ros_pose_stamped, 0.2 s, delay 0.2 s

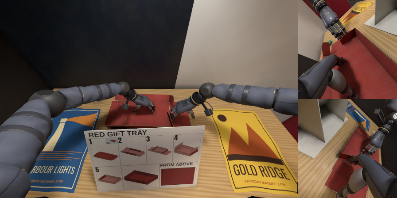R 493 -196 856, -1 -17 -99, 4 98 -17, 96, tips 15 -12 123, 21 106 124, 4 106 125, -13 107 122, -28 104 102. L 566 30 816, 1 0 -100, -3 100 0, 96, tips 15 12 123, 21 -106 124, 4 -106 125, -13 -107 122, -28 -104 102. Base. Head 0 49. Camera 127 0 1441, 66 0 -75, 0 -100 0
right_pose: {position: {x: 0.4931, y: -0.1959, z: 0.8562}, orientation: {x: -0.021, y: -0.996, z: 0.086, w: 0.002}}
right_gripper: {position: 0.0960}
right_thumb: {thumb_x: 0.0146, thumb_y: -0.0124, thumb_z: 0.1228}
right_index: {index_x: 0.0215, index_y: 0.1060, index_z: 0.1240}
right_middle: {middle_x: 0.0039, middle_y: 0.1058, middle_z: 0.1254}
right_ring: {ring_x: -0.0126, ring_y: 0.1068, ring_z: 0.1217}
right_little: {little_x: -0.0281, little_y: 0.1043, little_z: 0.1022}
left_pose: {position: {x: 0.5664, y: 0.0305, z: 0.8164}, orientation: {x: -0.016, y: 1.000, z: -0.001, w: 0.005}}
left_gripper: {position: 0.0960}
left_thumb: {thumb_x: 0.0152, thumb_y: 0.0124, thumb_z: 0.1230}
left_index: {index_x: 0.0211, index_y: -0.1058, index_z: 0.1242}
left_middle: {middle_x: 0.0041, middle_y: -0.1064, middle_z: 0.1249}
left_ring: {ring_x: -0.0126, ring_y: -0.1068, ring_z: 0.1216}
left_little: {little_x: -0.0281, little_y: -0.1044, little_z: 0.1022}
base: {forward: 0.0000, left: 0.0000, turn_left: 0.000}
head: {pan: -0.001, tilt: 0.852}

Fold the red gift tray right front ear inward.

right_pose: {position: {x: 0.5031, y: -0.1591, z: 0.8533}, orientation: {x: 0.052, y: -0.995, z: 0.085, w: -0.004}}
right_gripper: {position: 0.0956}
right_thumb: {thumb_x: 0.0147, thumb_y: -0.0124, thumb_z: 0.1228}
right_index: {index_x: 0.0215, index_y: 0.1062, index_z: 0.1240}
right_middle: {middle_x: 0.0037, middle_y: 0.1069, middle_z: 0.1254}
right_ring: {ring_x: -0.0128, ring_y: 0.1070, ring_z: 0.1215}
right_little: {little_x: -0.0283, little_y: 0.1042, little_z: 0.1020}
left_pose: {position: {x: 0.5643, y: 0.0330, z: 0.8086}, orientation: {x: -0.014, y: 1.000, z: 0.013, w: 0.000}}
left_thumb: {thumb_x: 0.0150, thumb_y: 0.0118, thumb_z: 0.1234}
left_index: {index_x: 0.0211, index_y: -0.1057, index_z: 0.1242}
left_middle: {middle_x: 0.0054, middle_y: -0.1010, middle_z: 0.1267}
left_ring: {ring_x: -0.0125, ring_y: -0.1069, ring_z: 0.1215}
base: {forward: -0.0002, left: 0.0000, turn_left: 0.000}
head: {pan: -0.001, tilt: 0.855}
